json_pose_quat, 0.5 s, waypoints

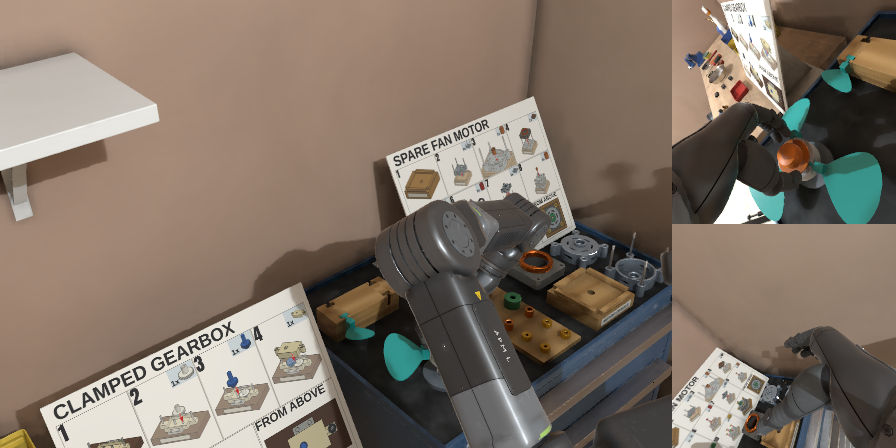R 330 -308 376, 83 35 -43, 38 -93 -1, 96, tips 15 -12 123, 21 106 124, 4 106 125, -13 107 122, -28 104 102. L 445 126 91, 1 0 -100, 2 -100 0, 47, tips 14 -16 125, 24 -78 125, 6 -78 126, -10 -41 66, -21 -39 59. Base. Camera -369 597 886, 80 -28 -53, -35 -94 -3
{"right": {"position": [0.330, -0.308, 0.376], "rotation": [0.108, -0.831, -0.161, -0.522], "gripper": 0.096, "thumb": [0.015, -0.012, 0.123], "index": [0.021, 0.106, 0.124], "middle": [0.004, 0.106, 0.125], "ring": [-0.013, 0.107, 0.122], "little": [-0.028, 0.104, 0.102]}, "left": {"position": [0.445, 0.126, 0.091], "rotation": [0.001, 1.000, 0.011, 0.004], "gripper": 0.047, "thumb": [0.014, -0.016, 0.125], "index": [0.024, -0.078, 0.125], "middle": [0.006, -0.078, 0.126], "ring": [-0.010, -0.041, 0.066], "little": [-0.021, -0.039, 0.059]}, "base": [0.000, 0.000, 0.000]}

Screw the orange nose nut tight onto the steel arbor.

{"left": {"position": [0.445, 0.125, 0.091], "rotation": [0.002, 0.992, 0.128, 0.000], "thumb": [0.015, -0.016, 0.125], "middle": [0.006, -0.077, 0.125]}}
